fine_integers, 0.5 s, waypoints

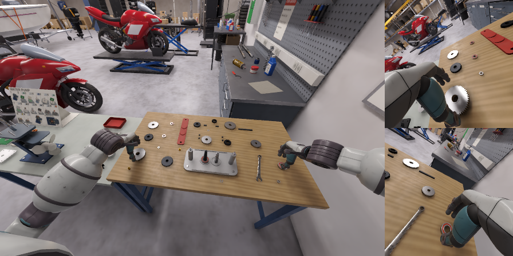R 585 -428 69, -1 -1 -100, 97 -26 -1, 56, tips 21 20 153, 34 96 154, 9 96 154. L 560 400 52, 1 0 -100, -96 -29 -1, 98, tips 21 1 153, 34 -117 154, 9 -118 154. Base. Camera 156 10 670, 71 9 -70, 12 -99 0
58492,-42758,6944,24933,19110,-139,5607,2121,1967,15340,3386,9579,15439,950,9648,15431,55964,40042,5166,-25166,18749,-128,9831,2145,125,15314,3380,-11742,15434,885,-11750,15443,0,0,0

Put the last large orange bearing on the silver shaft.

58666,-44972,4838,24991,18964,-104,5640,2126,1939,15342,3385,9594,15441,947,9652,15427,55989,40057,5166,-25164,18744,-114,9837,2154,204,15333,3375,-11749,15431,954,-11790,15442,-6,-7,2
